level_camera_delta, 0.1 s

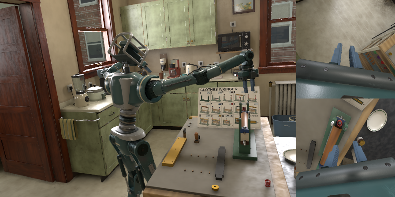R 580 341 1404, 7 100 -2, 95 -6 31, 38. L -14 269 2243, 59 76 27, 41 0 -91, 20. Base. Camera 655, -2 23 97, 100 10 0

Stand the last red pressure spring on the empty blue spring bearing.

R503500493502536496500 L500500500 B500500500
